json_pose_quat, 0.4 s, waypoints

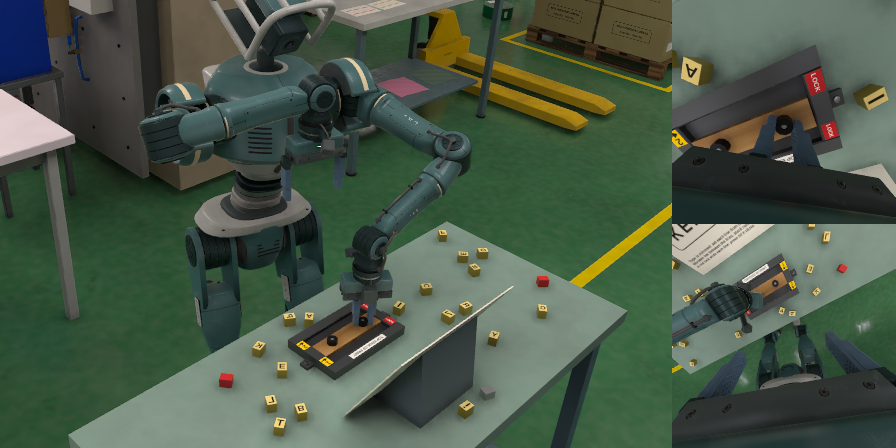R 349 -51 369, 0 0 -100, 0 -100 0, 110. L 419 57 36, 0 0 -100, 35 94 0, 22. Base. Camera 1587 -788 1163, -72 46 -52, 51 86 6
{"right": {"position": [0.349, -0.051, 0.369], "rotation": [0.000, -1.000, 0.000, 0.000], "gripper": 0.110}, "left": {"position": [0.419, 0.057, 0.036], "rotation": [0.001, -0.178, -0.984, 0.002], "gripper": 0.022}, "base": [0.000, 0.000, 0.000]}

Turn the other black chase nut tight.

{"left": {"position": [0.418, 0.056, 0.036], "rotation": [0.004, -0.187, -0.982, 0.005], "gripper": 0.033}}
